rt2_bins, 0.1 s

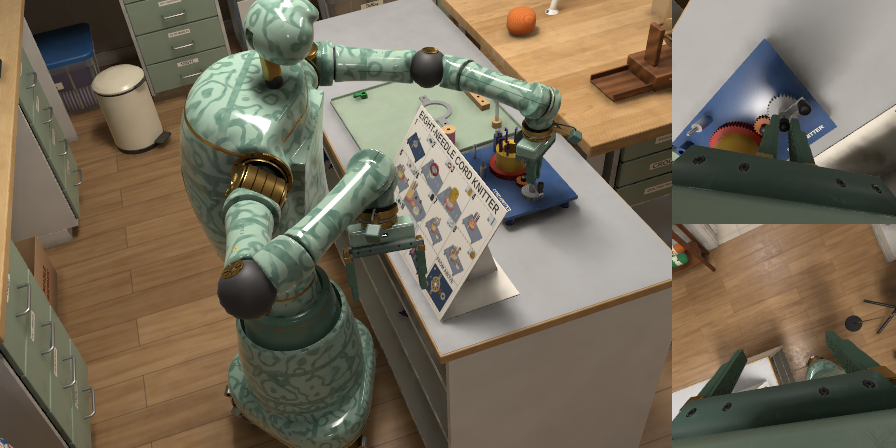R 345 -399 283, 10 -41 -91, -96 -26 1, 110. L 637 127 100, -1 0 -100, -51 -86 1, 14. Base. Camera 482 -1248 1241, -18 71 -68, 98 13 -12

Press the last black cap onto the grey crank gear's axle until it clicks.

0 128 128 128 128 128 128 0 128 128 128 128 128 128 236 128 128 128
